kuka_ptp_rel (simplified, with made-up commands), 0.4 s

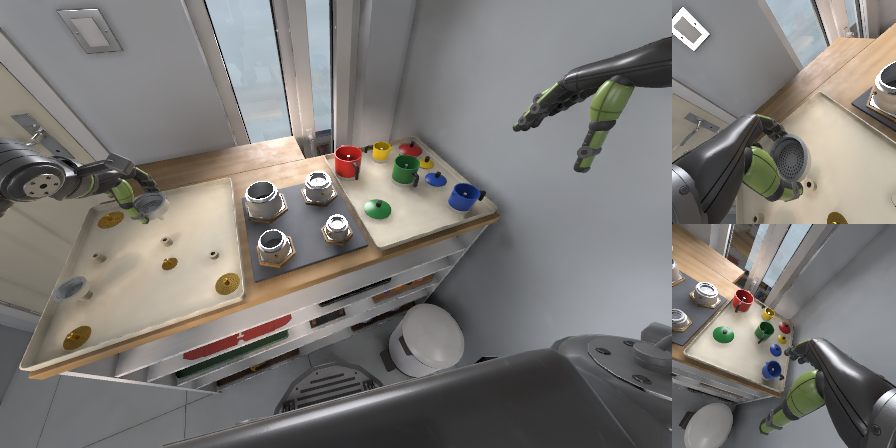R joints 47 93 -2 116 97 -95 26, 343 -409 313, 0 0 -100, 100 0 0, 96, tips 15 -12 123, 21 106 124, 4 106 125, -13 107 122, -28 104 102. L joints 90 69 -86 106 63 -62 46, 542 335 133, 9 -2 -100, -100 -5 -8, 69, tips 14 -4 124, 24 -88 125, 6 -87 125, -10 -41 62, -21 -40 56. Torso joints 407. Base. Camera 96 -16 501, 62 -13 -77, -20 -98 0

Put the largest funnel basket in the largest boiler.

R: PTP_REL {A1 -2.96, A2 0.88, A3 2.55, A4 -0.19, A5 0.60, A6 0.75, A7 -0.10}
L: PTP_REL {A1 2.49, A2 -11.44, A3 -1.32, A4 0.57, A5 -3.69, A6 -2.32, A7 7.85}
L: GRIP(53.9)
SET_torso({t1 -1.5})
